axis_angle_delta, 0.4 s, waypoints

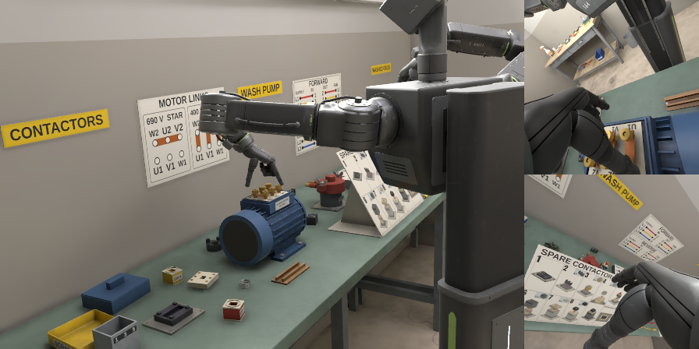R 384 -264 432, 0 0 -100, 100 0 0, 81, tips 13 -10 103, 18 89 104, 3 90 105, -11 90 102, -24 88 86. L 480 213 222, 0 0 -100, 56 83 0, 60, tips 13 10 103, 13 -89 104, 5 -37 62, -8 -33 56, -18 -32 50. Base. Camera -792 933 599, 85 -48 -23, -50 -86 -7

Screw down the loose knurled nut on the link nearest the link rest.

left position: 0.0 0.1 -0.2; rotation: 0.42 -0.04 0.91 3.0; gripper: 4.0; thumb: 0.0 -1.6 -1.0; index: 0.0 1.2 -0.5; middle: 0.0 0.0 0.0; ring: 0.0 0.0 -0.1; little: 0.0 0.0 0.0
base: 0.0 0.0 0.0
